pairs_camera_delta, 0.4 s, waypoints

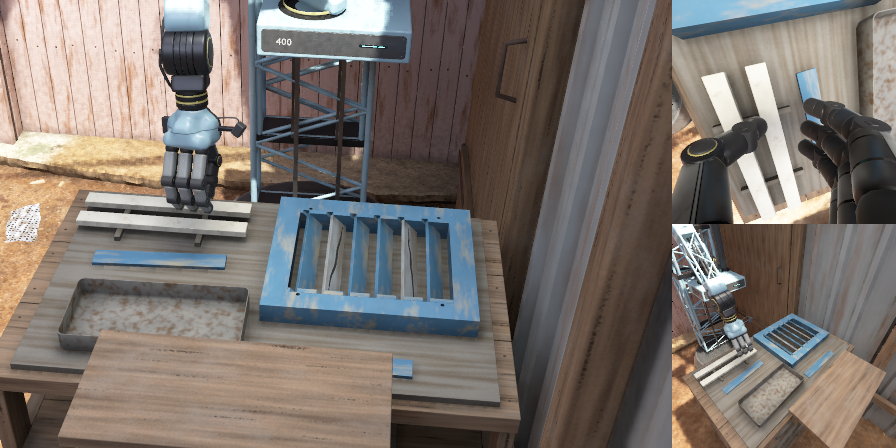R -262 -57 1767, 2 92 40, -32 38 -87, 41, tips 0 -33 176, 30 31 178, 0 31 178, -30 31 178. Camera 1866, 4 -81 -59

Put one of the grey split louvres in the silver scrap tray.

position x=+116 y=-8 z=-37 rotation rx=-3.0 ry=+23.1 rz=+2.6 grip=-1 thumb thumb_x=+0 thumb_y=+0 thumb_z=+0 index index_x=+0 index_y=+0 index_z=+0 middle middle_x=+0 middle_y=+0 middle_z=+0 ring ring_x=+0 ring_y=+0 ring_z=+0
